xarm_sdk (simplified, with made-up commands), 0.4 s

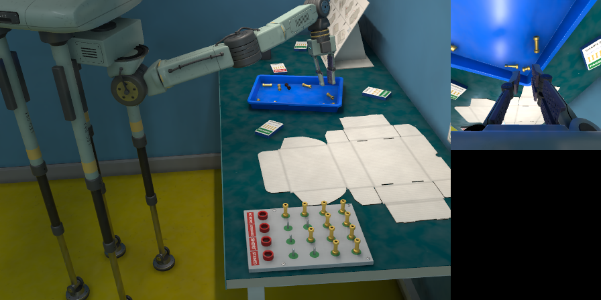R 733 426 93, 22 -17 -96, 80 60 8, 22. Base. Camera 1121 -1182 839, -38 76 -53, 91 41 -7
arm.set_servo_cartesian([733.0, 425.5, 93.5, 175.5, 15.8, 125.7])
arm.set_gripper_position(156)
base.move(0.0, 0.0, 0.0)

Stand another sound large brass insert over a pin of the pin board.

arm.set_servo_cartesian([731.0, 473.9, 68.4, 179.6, 19.9, 133.9])
